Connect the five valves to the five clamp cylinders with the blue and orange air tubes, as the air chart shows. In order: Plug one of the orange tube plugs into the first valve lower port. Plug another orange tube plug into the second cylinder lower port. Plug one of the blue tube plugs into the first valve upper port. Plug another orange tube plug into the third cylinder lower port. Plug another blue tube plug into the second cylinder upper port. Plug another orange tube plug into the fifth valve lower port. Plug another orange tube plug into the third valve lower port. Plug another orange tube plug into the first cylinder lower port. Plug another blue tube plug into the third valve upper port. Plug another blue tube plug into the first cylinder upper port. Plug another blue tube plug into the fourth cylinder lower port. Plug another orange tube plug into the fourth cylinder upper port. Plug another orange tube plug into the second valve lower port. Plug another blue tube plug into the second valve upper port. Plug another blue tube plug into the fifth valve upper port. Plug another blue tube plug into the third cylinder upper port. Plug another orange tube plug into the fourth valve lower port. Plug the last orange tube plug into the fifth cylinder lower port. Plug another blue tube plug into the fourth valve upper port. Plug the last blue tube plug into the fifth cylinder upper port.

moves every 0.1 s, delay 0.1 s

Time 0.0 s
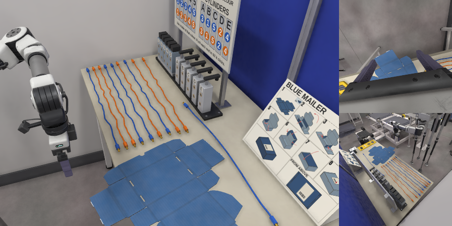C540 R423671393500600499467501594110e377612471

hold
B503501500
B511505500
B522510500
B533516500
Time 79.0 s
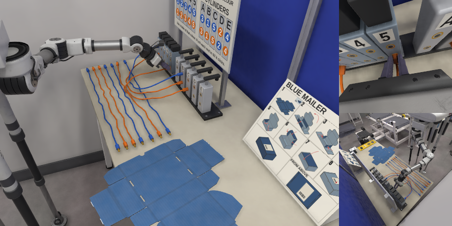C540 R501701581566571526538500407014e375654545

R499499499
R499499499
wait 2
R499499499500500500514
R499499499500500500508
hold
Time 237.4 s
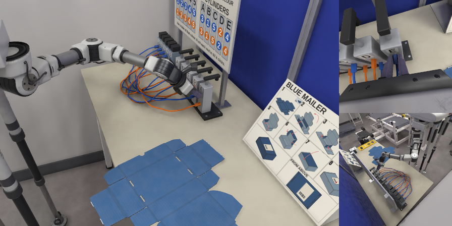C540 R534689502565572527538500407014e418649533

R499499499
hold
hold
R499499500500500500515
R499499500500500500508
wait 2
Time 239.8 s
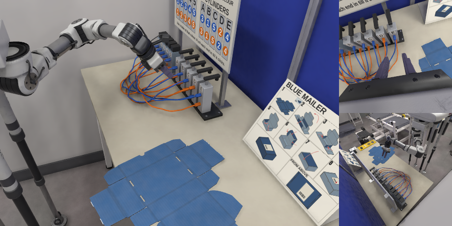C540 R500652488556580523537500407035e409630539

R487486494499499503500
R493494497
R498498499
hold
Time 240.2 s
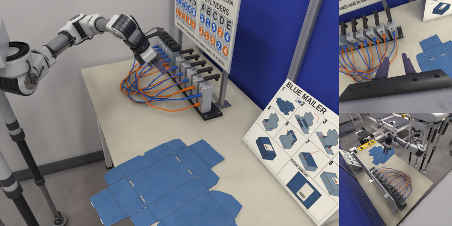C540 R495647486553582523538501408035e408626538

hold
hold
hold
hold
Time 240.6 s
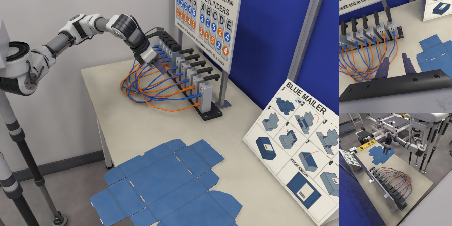C540 R495647486553582523538501408035e408626538

hold
hold
hold
hold
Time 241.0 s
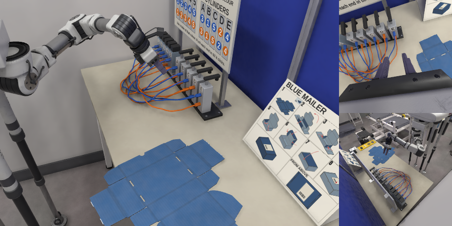C540 R495647486553582522538501408035e408626538

done
